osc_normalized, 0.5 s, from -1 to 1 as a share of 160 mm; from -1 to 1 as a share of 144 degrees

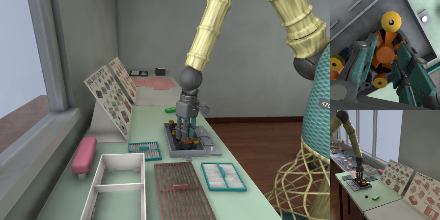R 627 -145 60, 0 0 -100, 79 61 0, 34. Base. Camera 797 507 426, -12 -92 -36, -99 11 4

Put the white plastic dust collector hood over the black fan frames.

[0.004, -0.001, 0.133, 0.000, 0.000, 0.000, 0.40, 0.000, 0.000, 0.000]
